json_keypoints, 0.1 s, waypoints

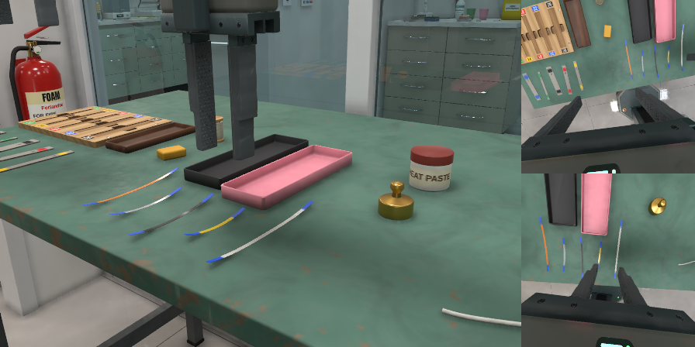R 521 14 117, 0 -1 -100, 0 -100 1, 48. L 467 340 250, 0 0 -100, 0 -100 0, 128. Camera 157 -372 272, 69 63 -34, 67 -74 -2
{"right": {"points": [520.6, 14.9, 236.6, 521.0, 48.0, 116.3, 520.8, -20.0, 116.8]}, "left": {"points": [466.7, 340.7, 369.8, 466.5, 266.5, 249.9, 466.5, 414.5, 249.7]}}

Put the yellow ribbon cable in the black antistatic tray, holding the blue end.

{"right": {"points": [496.5, 38.1, 202.7, 496.4, 59.9, 82.7, 496.3, 15.9, 82.7]}, "left": {"points": [466.7, 340.3, 370.0, 466.7, 266.3, 250.0, 466.7, 414.3, 249.9]}}
